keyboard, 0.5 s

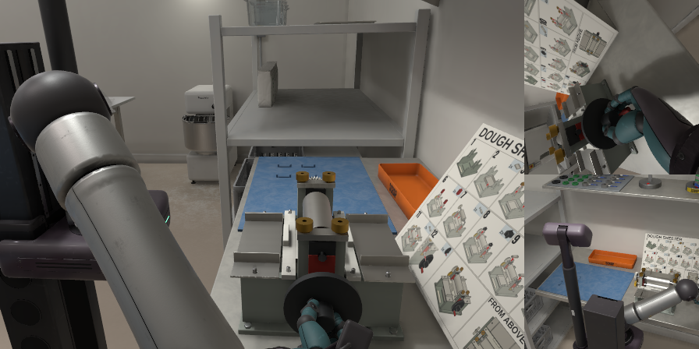R 71 349 413, 8 0 100, 64 77 -5, 19, tips 15 29 124, 24 63 125, 6 63 125, -10 43 56, -22 42 51. Base. Camera 439, -1 34 94, 100 2 0

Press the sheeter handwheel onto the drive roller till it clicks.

> f1 x15 thumb -1 0 0 index 0 -1 0
